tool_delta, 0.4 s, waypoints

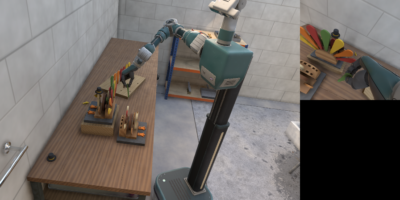R -49 739 1290, 11 96 -25, -99 13 7, 1, tips 16 39 124, 23 54 126, 5 54 125, -10 43 56, -22 42 51. Base. Camera 960, 7 54 84, 99 -13 0

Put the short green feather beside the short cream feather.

R618492549511509489499t503518494i498490496m500491496r500500500l501500500 B500500500
